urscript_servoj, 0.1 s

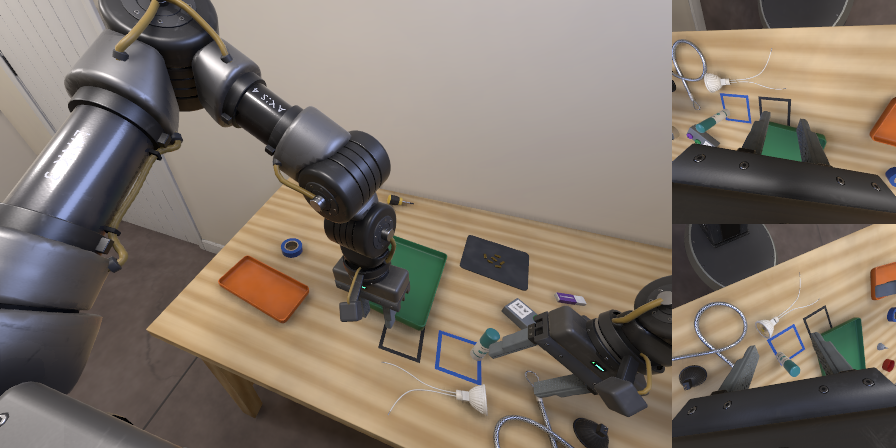R joints 120 49 -125 140 -43 6 13, 369 -194 938, -1 43 -90, 26 87 41, 74. L joints 118 10 -115 125 -47 7 8, 397 30 935, 0 -21 -98, 27 94 -20, 38. Torso joints 677. Base. Camera 130 24 1380, 71 22 -67, 30 -95 0
servoj([2.0912, 0.8524, -2.1763, 2.4425, -0.7475, 0.0984, 0.2263]) # right
rq_move(83) # right
servoj([2.0519, 0.1754, -2.0135, 2.1735, -0.8230, 0.1254, 0.1348]) # left
rq_move(166) # left
set_torso([0.677])
set_base([0.000, 0.000, 0.0000])

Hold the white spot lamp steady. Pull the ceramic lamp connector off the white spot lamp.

servoj([1.9852, 0.9462, -2.1593, 2.4193, -0.7452, 0.0718, 0.5008]) # right
servoj([1.9936, 0.0424, -2.0140, 2.1159, -0.7825, 0.0423, -0.2044]) # left
set_base([0.000, 0.000, -0.0005])
